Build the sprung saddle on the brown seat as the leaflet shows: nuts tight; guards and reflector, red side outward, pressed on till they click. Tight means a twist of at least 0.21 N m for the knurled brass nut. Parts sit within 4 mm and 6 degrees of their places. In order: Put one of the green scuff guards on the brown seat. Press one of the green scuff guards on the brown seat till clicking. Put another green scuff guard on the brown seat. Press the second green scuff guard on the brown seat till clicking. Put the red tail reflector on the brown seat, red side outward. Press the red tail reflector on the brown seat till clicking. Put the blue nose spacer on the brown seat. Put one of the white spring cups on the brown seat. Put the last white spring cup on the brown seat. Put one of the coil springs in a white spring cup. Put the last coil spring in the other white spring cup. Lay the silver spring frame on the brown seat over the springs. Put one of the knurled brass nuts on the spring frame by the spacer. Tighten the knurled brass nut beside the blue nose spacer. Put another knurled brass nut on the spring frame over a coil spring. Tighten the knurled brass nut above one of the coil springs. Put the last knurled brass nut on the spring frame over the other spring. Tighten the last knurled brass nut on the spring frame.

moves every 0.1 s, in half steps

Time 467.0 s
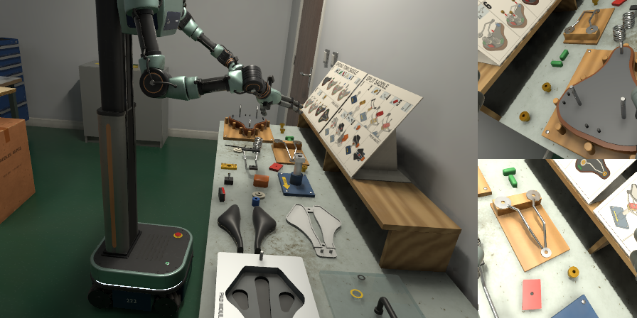C522 R548581576556556561583468453126t500425646i512574647m488574647e437560545 L520581726559540430420540455126t500575645i512426647m488426647e421511759

R498498498 L498498498
R498504498 L498502498
R498518498e500518500 L498516498e500522498
R498536498e500536500 L498532498e500536500
R498544498e500544500 L498542498e500546500
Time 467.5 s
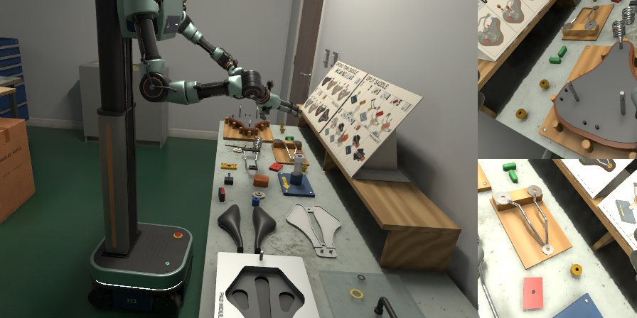C522 R548587576556556561583468453126t500425646i512574647m488574647e437563545 L520586726559540430420540455126t500575645i512426647m488426647e421515758

R500540498e502542500 L498540498e500544500
R498528498e502538498 L498530498e503528504
R498512498
hold
hold
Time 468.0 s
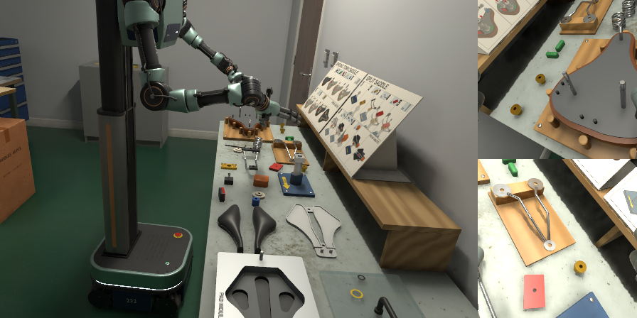C522 R548592576556556561583468453126t500425646i512574647m488574647e437570545 L520592726559540430420540455126t500575645i512426647m488426647e421521759

hold
hold
R482498489494504503500 L498498498
R465496479489508506500
R445492470483512507500
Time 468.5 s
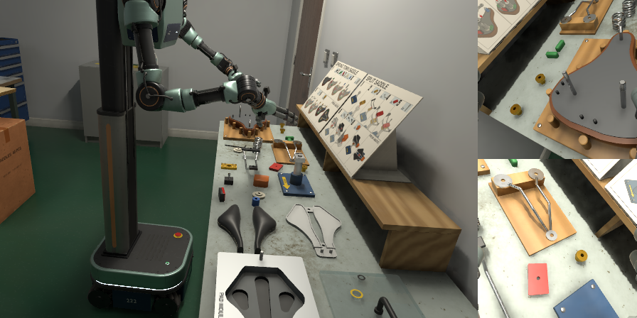C522 R544592573557561555581468452126t500425646i512574647m488574647e433571544 L520592726559540430420540455126t500575645i512426647m488426647e421522759

R432492464479514509500
R427492458475516510500
R429492460475516510500
R429492460475516508500
R429494460475516508500
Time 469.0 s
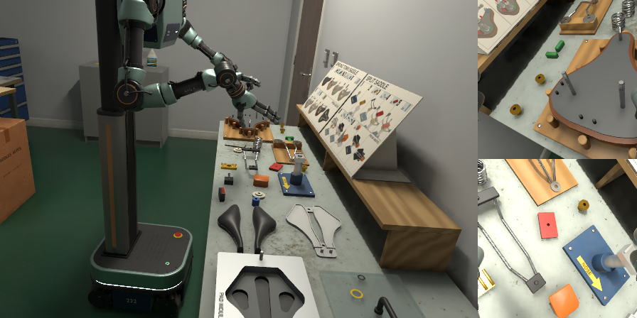C522 R525590562558575531577463448126t500425646i512574647m488574647e417570537 L520592726559540430420540455126t500575645i512426647m488426647e421522759

R427494458475518508500
R427494460475518508500
R425494459475518506500
R427494460474518504500
R429494460474518504500 L498498498
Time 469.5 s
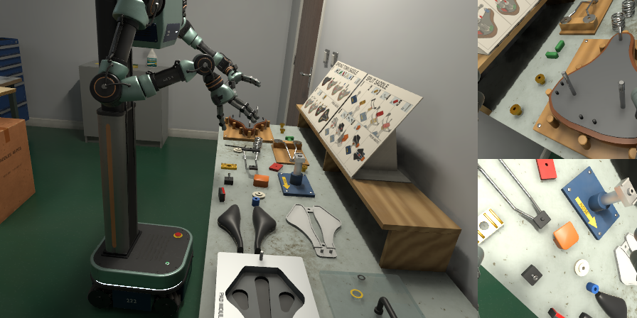C522 R506589551557582503570454445126t500425646i512574647m488574647e401566531 L520592726559540430420540455126t500575645i512426647m488426647e421522759

R434494461476518504500
R442496466480516503500
R456498474484512502500
R476498485
R491498495
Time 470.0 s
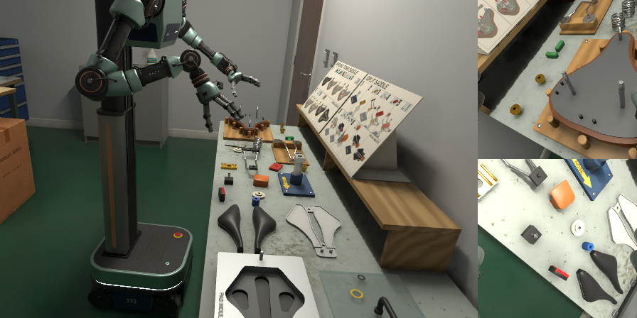C522 R495588545555582486565448445126t500425646i512574647m488574647e390562532 L520592726559540430420540455126t500575645i512426647m488426647e421522759

hold
hold
hold
hold
R497500496
hold
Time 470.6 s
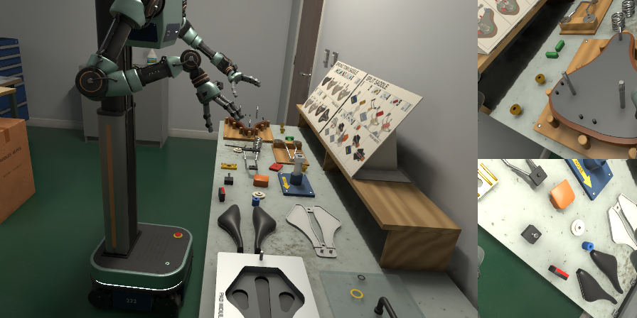C522 R495588544555583486565448445126t500425646i512574647m488574647e390562531 L520592726559540430420540455126t500575645i512426647m488426647e421522759

hold
hold
hold
L502496498502500498500
L508494497503498493500
L515492494504496489500
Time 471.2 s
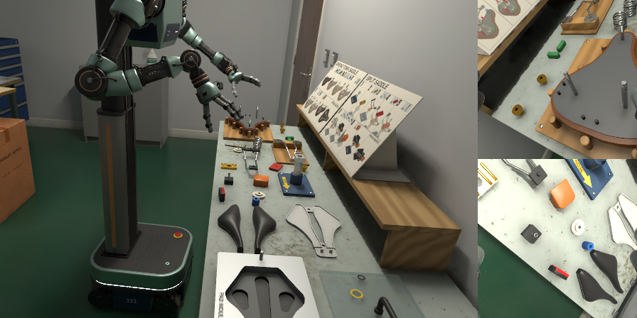C522 R495588544555583486565448445126t500425646i512574647m488574647e390561531 L521591726560540431421542456126t500575645i512426647m488426647e421522759

L521490491506494485500
L527488490509494480500
L533486491511492478500
L537482490515490476500
L543478490516486473500
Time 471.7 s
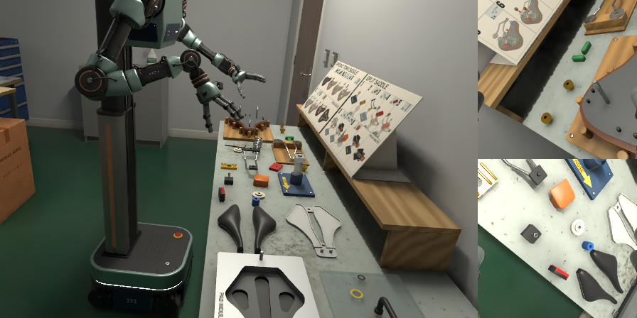C522 R495588544555583486565448445126t500425646i512574647m488574647e390561531 L529588724571534438433559455126t500575645i512426647m488426647e420526757

L545476489518484471500
L547472489520484471500
L547470489524482472500
L547468489526480474500
L545466489529478475500
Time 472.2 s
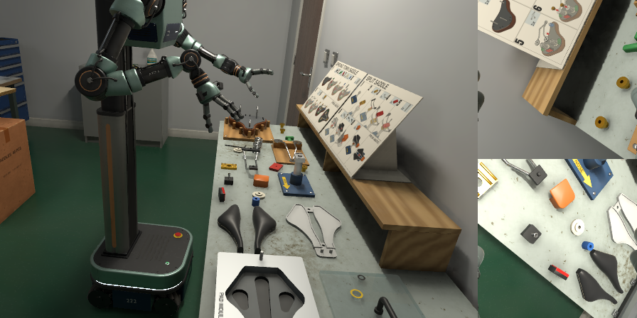C522 R495588544555583486565448445126t500425646i512574647m488574647e390561531 L542581722587524457458582461126t500575645i512426647m488426647e419534753

L543464490531478479500
L537466488532478483500
L534466487532478487500
L530468485533480493500
L526470484534480497500
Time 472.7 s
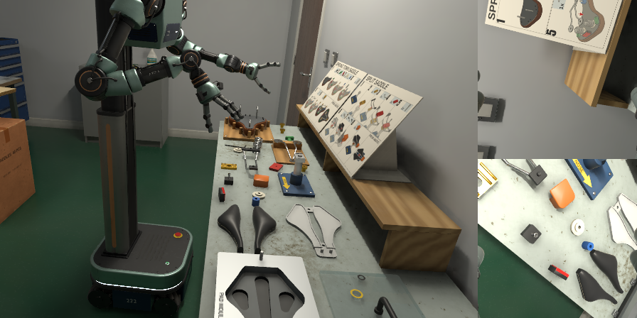C522 R495588544555583486565448445126t500425646i512574647m488574647e390562531 L553572720596521481476595481126t500575645i512426647m488426647e420544746

L520476483529482504500
L514482486524482511500
L508488485521484517500
L502494484517486522500
L496500484510486525500
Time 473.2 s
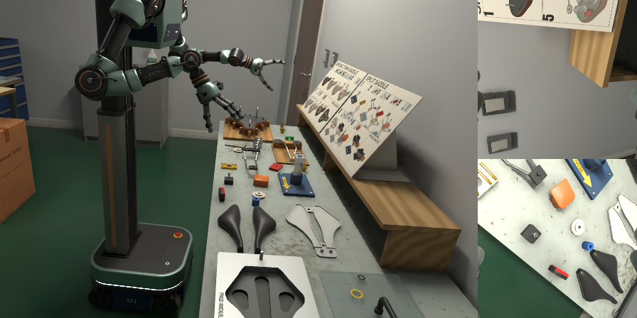C522 R495588544555583486565448445126t500425646i512574647m488574647e390562531 L557569716594534501466594498126t500575645i512426647m488426647e425554737

L490508489500484526500
L487516492492482529500
L483518492488482530500
L480518489486482530500
L476516485486484528500
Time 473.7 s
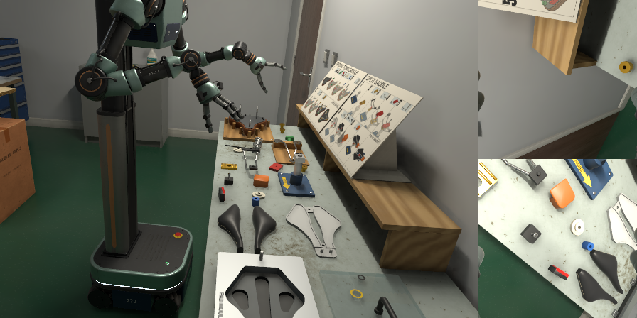C522 R495588544555583486565448445126t500425646i512574647m488574647e390562531 L553574714581558512444581485126t500575645i512426647m488426647e432561728

L475514481488486528500
L472510478490488528500
L472508476490492526500
L472506476489494524500
R496498501 L472502478491494522500
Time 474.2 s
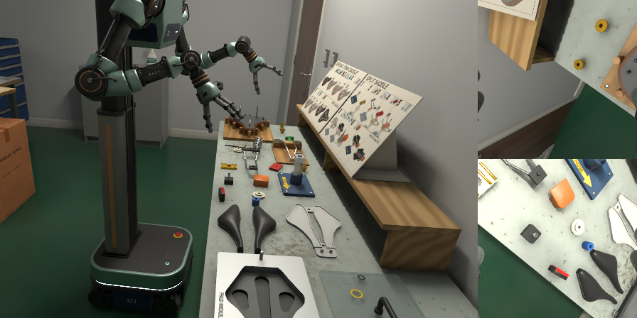C522 R495588544555583486565448445126t500425646i512574647m488574647e389561531 L546578708563577512428564472126t500575645i512426647m488426647e438565720

L475500480493496519500
L477500479492498517500
L479500481494498515500
L482498485496498511500
L486496490497500509500
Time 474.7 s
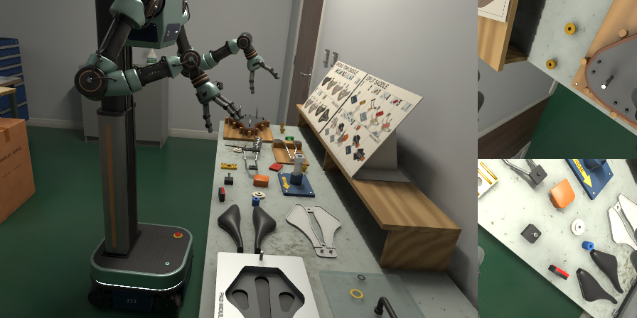C522 R495588544555583486565448445126t500425646i512574647m488574647e389561530 L540578702551585508421551467126t500575645i512426647m488426647e442566715

L489496494499500506500
L493498495499500504500
hold
L498498500
hold
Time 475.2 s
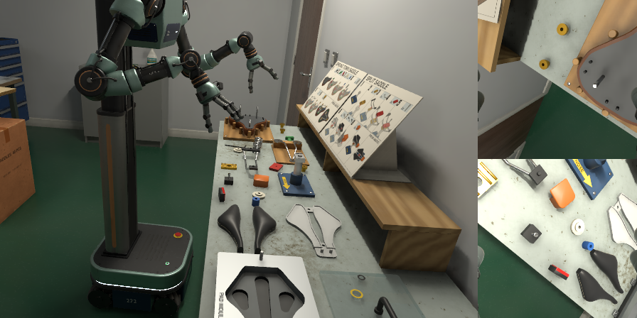C522 R495588544555583486565448445126t500425646i512574647m488574647e389561530 L539578701548587508419548466126t500575645i512426647m488426647e444566714

hold
hold
hold
L496498501
L496496501
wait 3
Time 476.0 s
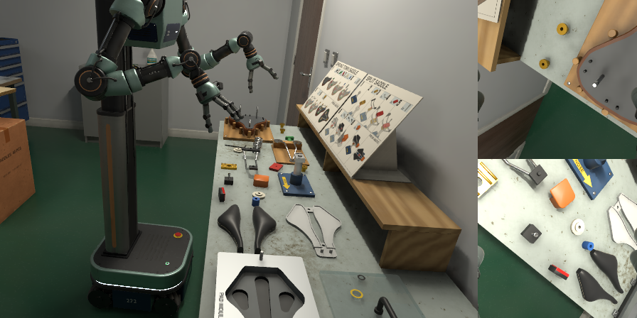C522 R495588544555583486565448445126t500425646i512574647m488574647e389561530 L538578701548587507419548466126t500575645i512426647m488426647e444566715

B501501496
B504505484
B509511467
B513516451
B516519440
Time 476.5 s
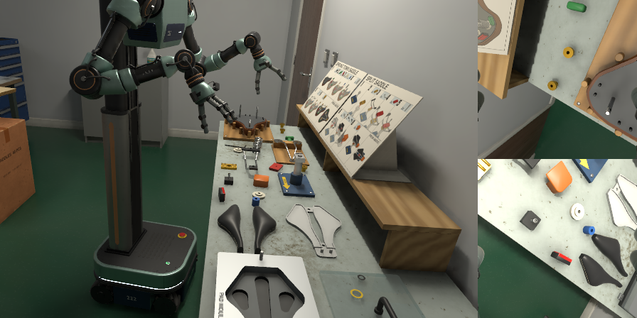C522 R489588539553583480558448438126t500425646i512574647m488574647e385561536 L550577690549587502416548475126t500575645i512426647m488426647e455566715

B516519438
B515517443
B512514453
L492496497 B508509471
hold
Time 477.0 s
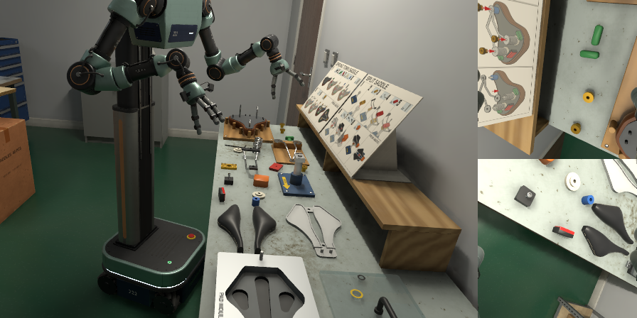C522 R482588533549583472548448429126t500425646i512574647m488574647e376561548 L567578672548587494413547490126t500575645i512426647m488426647e478566711

hold
hold
hold
hold
hold
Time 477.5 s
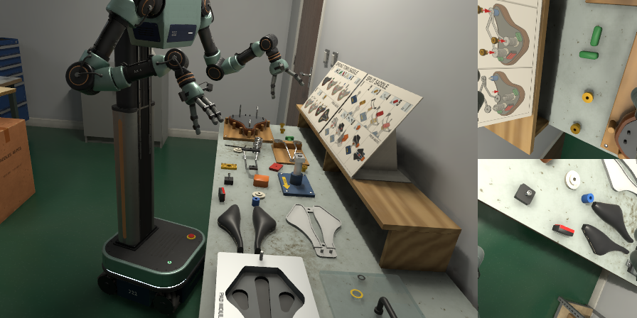C522 R481588533549583472548448429126t500425646i512574647m488574647e376561549 L566578673548587494413548489126t500575645i512426647m488426647e478566711

L500518500501500506500t500494500i500506500m500506500
L498536501502500514500t500488500i500512500m500512500
L498550501502500519500t500489500i500511500m500511500
L500558500503500521500t500491500i500511500m500511500
L502564499502500523500t500493500i500511500m500511500
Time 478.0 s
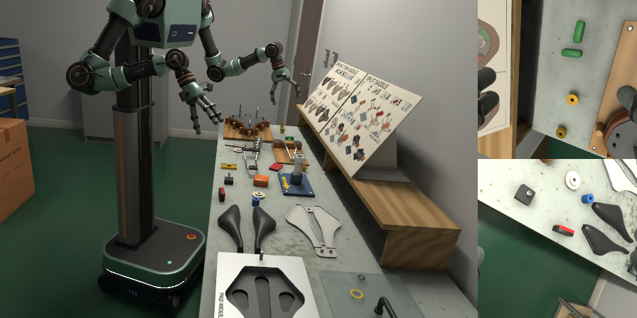C522 R481588533549583472548448429126t500425646i512574647m488574647e376561549 L566590672535594496407534490103t500561646i512441647m488441647e480567707

L502562499503500525500t500494500i500511500m500511500
L502562499504500524500t500494500i500511500m500511500
L502562499504500523500t500494500i500511500m500511500
L500562500504500523500t500493500i500511500m500511500
L501562502501500522500t500492500i500511500m500511500
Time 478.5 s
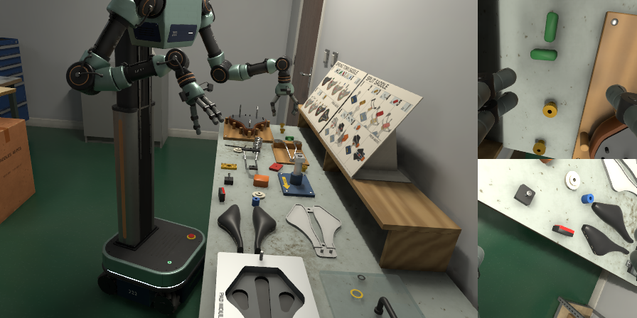C522 R482588533549583472548448429126t500425646i512574647m488574647e376561549 L567608672513599499401513491076t500551646i512458647m488458647e485567698

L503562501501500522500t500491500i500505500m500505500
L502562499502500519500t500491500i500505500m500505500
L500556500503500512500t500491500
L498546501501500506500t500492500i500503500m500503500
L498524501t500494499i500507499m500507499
